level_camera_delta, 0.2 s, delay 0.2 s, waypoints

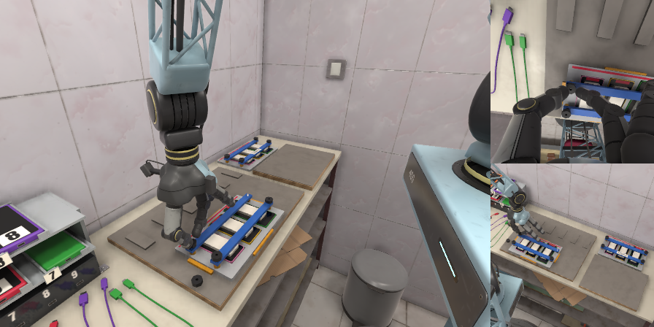R -113 370 420, 0 100 0, 42 0 91, 11, tips 0 -18 176, 30 124 157, 0 16 178, -30 124 157. Camera 447, 0 43 90, 100 -1 0

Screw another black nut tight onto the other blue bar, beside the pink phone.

R497500500500405500499t500499500i500501500m500500500r500500500
